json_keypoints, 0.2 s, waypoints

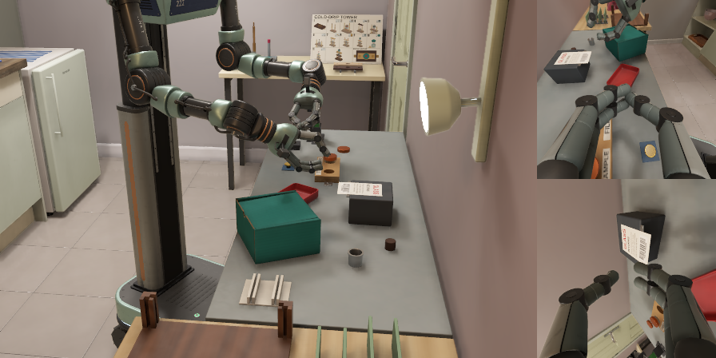R 642 -166 960, 67 54 -50, -48 -20 -86, 20, tips 0 -19 145, 12 18 147, -12 18 146. L 475 40 961, 29 -83 -47, -95 -30 -5, 0, tips 0 6 144, 12 -3 146, -12 -2 146. Base. Camera 1293 -1442 1521, -49 77 -40, 85 53 -1
{"right": {"points": [561.5, -231.5, 1020.2, 651.7, -162.2, 977.1, 632.6, -170.3, 942.7], "thumb": [0.0, -19.4, 145.5], "index": [11.5, 17.9, 146.9], "middle": [-11.5, 17.9, 146.5]}, "left": {"points": [440.2, 140.3, 1017.6, 465.8, 37.3, 960.8, 484.9, 43.4, 961.9], "thumb": [0.0, 6.3, 144.3], "index": [11.5, -2.5, 146.2], "middle": [-11.5, -2.3, 145.7]}, "base": [0.0, 0.0, 0.000]}

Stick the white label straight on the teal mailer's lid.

{"right": {"points": [561.4, -232.0, 1020.1, 651.8, -162.6, 977.3, 632.5, -170.7, 942.6], "thumb": [0.0, -19.3, 145.5], "index": [11.5, 18.0, 146.8], "middle": [-11.5, 18.0, 146.4]}, "left": {"points": [440.1, 139.8, 1017.9, 465.7, 36.9, 960.8, 484.9, 43.0, 962.0], "thumb": [0.0, 5.8, 144.2], "index": [11.5, -1.7, 145.9], "middle": [-11.5, -2.1, 145.9]}, "base": [0.0, 12.7, -0.011]}
